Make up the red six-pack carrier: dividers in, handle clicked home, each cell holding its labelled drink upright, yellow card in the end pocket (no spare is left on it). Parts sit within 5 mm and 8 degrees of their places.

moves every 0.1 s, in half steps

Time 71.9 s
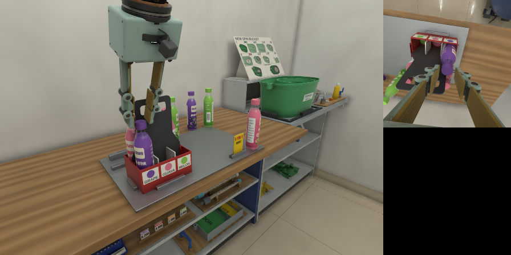C521 R470535374476592530422500438042e446378275

R524440494500506500500
R549450496500512500500
R568468502500516500500
R578482519499518502500
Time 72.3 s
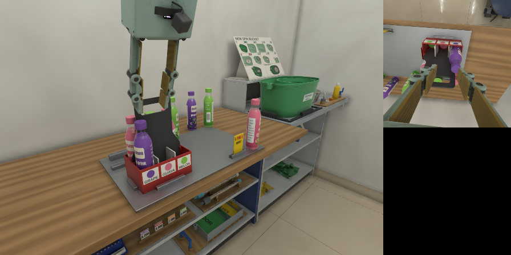C521 R479526373479592532417501444057e445376269

R579488531498518499500
R575492543498518499500
R572494548501518498500
R571496550501520498500
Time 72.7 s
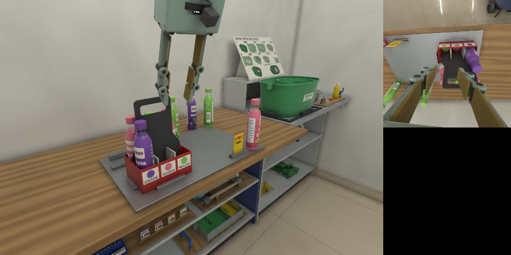C521 R496524382482593534410499456057e452379275

R569498552501520498500
R571500552501520496500
R569500552501518496500
R569500552503518497500
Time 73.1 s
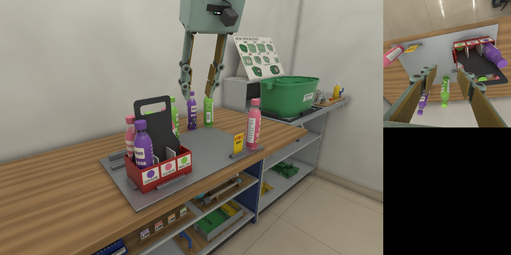C521 R510523393487593534405499468057e459383282

R570500554503518497500
R568500554503520497500
R568500556502520499500
R568502554502518499500
